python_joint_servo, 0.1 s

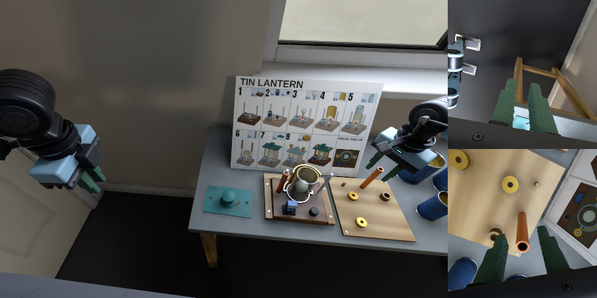R joints 109 54 -94 80 -94 77 -101, 567 -396 101, 1 0 -100, 79 61 1, 38. L joints 138 68 -112 130 92 -83 -26, 391 304 205, 0 1 -100, 100 7 0, 17. Torso joints 384. Base. Head 6 50. Camera 199 8 582, 64 7 -77, 11 -99 0
right.servo_j([1.905, 0.944, -1.636, 1.400, -1.636, 1.352, -1.757])
right.gripper.move(0.038)
left.servo_j([2.404, 1.195, -1.952, 2.269, 1.612, -1.444, -0.449])
left.gripper.move(0.017)
torso.move(0.384)
base.move(0.000, 0.000, 0.000)
head.move(0.107, 0.871)

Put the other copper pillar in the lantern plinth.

right.servo_j([1.907, 0.948, -1.651, 1.405, -1.637, 1.330, -1.754])
left.servo_j([2.406, 1.196, -1.950, 2.270, 1.613, -1.445, -0.449])
